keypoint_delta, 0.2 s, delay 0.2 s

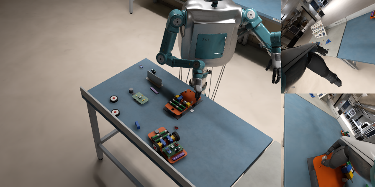R 385 1334 1352, -1 100 -4, -12 -4 -99, 11, tips 15 29 124, 15 65 126, 7 44 72. L 772 1062 1261, 0 100 0, -4 0 100, 96, tips 15 12 123, 21 -106 124, 4 -106 125. Base. Camera 1389, 0 69 72, 100 0 0

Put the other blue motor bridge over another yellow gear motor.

R500469500500501504499501495t500499500i500500500m499500502 L500500500 B500500500
